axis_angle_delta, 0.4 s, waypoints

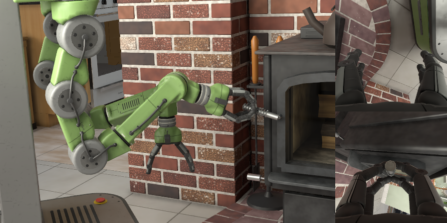R 570 -188 599, 93 -2 -36, 36 1 93, 9, tips 18 -13 145, 18 12 145, -18 6 142, -18 -6 142. L 384 69 357, 0 -5 -100, -95 33 -2, 126, tips 18 74 147, 18 -74 147, -18 -74 147, -18 74 147. Camera -112 -1678 991, 27 94 -23, 96 -28 -5

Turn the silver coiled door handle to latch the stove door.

right position: 0.2 -0.2 0.7; rotation: 0.84 0.54 -0.04 4.8; gripper: 0.0; thumb: 0.0 3.2 -2.0; index: 0.0 -4.2 -3.0; middle: 0.0 -3.6 -2.7; ring: 0.0 3.6 -2.6
left rotation: -0.18 -0.98 -0.03 0.1
